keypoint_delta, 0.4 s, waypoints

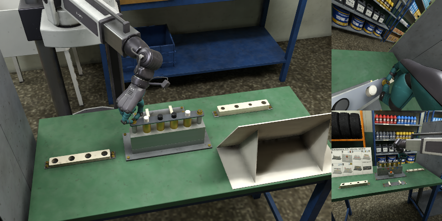R -125 867 888, 0 100 -1, -68 -1 -73, 0, tips 18 35 104, 19 61 105, 7 32 71, -8 28 65, -17 31 57. Base. Camera 1014, -1 68 74, 100 1 0

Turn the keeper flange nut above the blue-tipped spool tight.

R499500498491500506512500496t500498500i500502500m500500501r500500500l501500501 B500500500
